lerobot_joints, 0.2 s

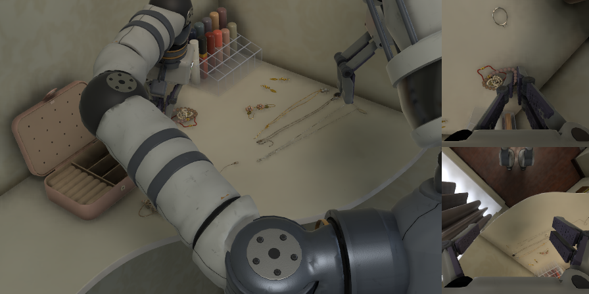R joints 153 14 92 89 128 100 -100, 343 -9 187, 0 0 -100, 0 100 0, 120. L joints 134 38 67 66 98 79 -168, 587 310 19, 22 10 -97, 24 96 16, 5. Torso joints 366. Camera -478 330 773, 78 -9 -62, -13 -99 -2
{"right_j1.pos": 152.6, "right_j2.pos": 13.8, "right_j3.pos": 91.8, "right_j4.pos": 89.3, "right_j5.pos": 127.5, "right_j6.pos": 100.4, "right_j7.pos": -100.5, "right_grip.pos": 100, "left_j1.pos": 134.3, "left_j2.pos": 37.6, "left_j3.pos": 67.4, "left_j4.pos": 66.3, "left_j5.pos": 97.5, "left_j6.pos": 78.8, "left_j7.pos": -168.4, "left_grip.pos": 4, "t1.pos": 365.9}

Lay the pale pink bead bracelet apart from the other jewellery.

{"right_j1.pos": 152.6, "right_j2.pos": 13.8, "right_j3.pos": 91.8, "right_j4.pos": 89.2, "right_j5.pos": 127.5, "right_j6.pos": 100.4, "right_j7.pos": -100.5, "right_grip.pos": 100, "left_j1.pos": 134.2, "left_j2.pos": 37.6, "left_j3.pos": 67.4, "left_j4.pos": 66.3, "left_j5.pos": 97.4, "left_j6.pos": 78.6, "left_j7.pos": -168.4, "left_grip.pos": 0, "t1.pos": 365.8}
